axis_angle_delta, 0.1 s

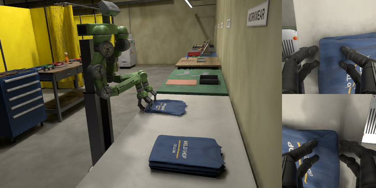R 320 23 836, 31 1 -95, -95 -1 -31, 45, tips 19 -31 147, 18 31 146, -18 31 146, -18 -31 146. L 319 209 835, 31 1 -95, 95 1 31, 45, tips 19 31 147, 18 -31 146, -18 -31 146, -18 31 146. Base. Camera 764 -1614 1448, -27 92 -28, 96 27 -5

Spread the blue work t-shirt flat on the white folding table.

right position: -0.3 0.0 0.0; gripper: 4.5; thumb: 0.0 0.0 0.0; index: 0.0 0.0 0.0; middle: 0.0 -0.1 0.0; ring: 0.0 0.0 0.0
left position: -0.2 0.0 0.0; gripper: 4.4; thumb: 0.0 0.0 0.0; index: 0.0 0.0 0.0; middle: 0.0 0.0 0.0; ring: 0.0 -0.1 0.0
base: 0.0 0.0 0.0
